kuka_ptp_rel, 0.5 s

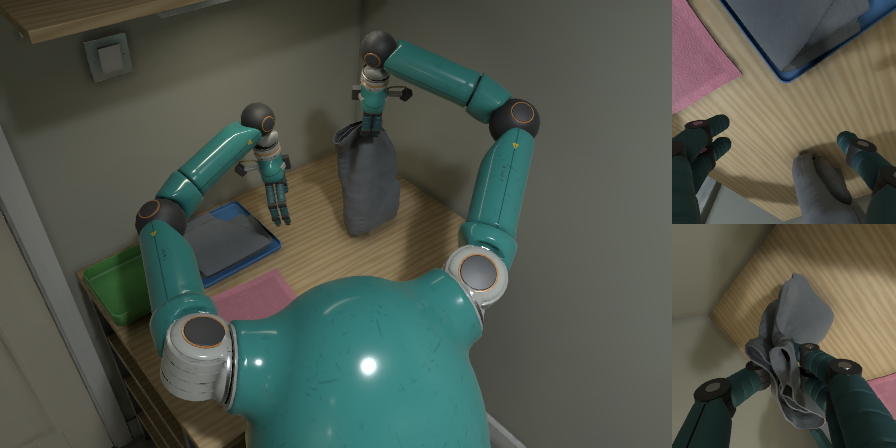R joints 140 72 -87 89 101 -97 -115, 569 -245 1110, 26 -10 -96, -91 30 -28, 0, tips 0 -10 146, 12 4 147, -12 5 147. L joints 109 31 -52 71 -91 100 44, 553 -30 950, -7 -19 -98, 95 -32 0, 100, tips 0 59 146, 12 -58 147, -12 -58 147. Torso joints 395. Base. Camera -436 239 1820, 68 -28 -67, -35 -94 4

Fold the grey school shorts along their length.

R: PTP_REL {A1 0.23, A2 -7.67, A3 -1.03, A4 -20.97, A5 7.94, A6 -8.52, A7 -11.48}
R: GRIP(0.4)
L: GRIP(100.5)
